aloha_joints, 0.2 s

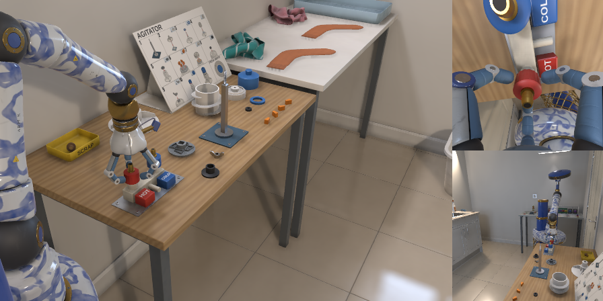R joints -2 17 -37 118 13 49 128, 390 -197 67, 1 -1 -100, -99 -17 -1, 44, tips 0 -30 132, 26 15 132, -26 15 132. Torso joints 406. Base. Camera -594 -274 751, 84 -14 -53, -15 -99 2
[-0.028, 0.290, -0.645, 2.053, 0.228, 0.857, 2.227, 0.31, 0.000, -0.030, 0.132, 0.026, 0.015, 0.132, -0.026, 0.015, 0.132, 0.406, 0.000, 0.000, 0.000]

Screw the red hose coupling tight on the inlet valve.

[0.047, 0.271, -0.552, 2.059, 0.180, 0.841, 1.775, 0.33, 0.000, -0.031, 0.132, 0.027, 0.016, 0.132, -0.027, 0.016, 0.132, 0.406, 0.000, 0.000, 0.000]
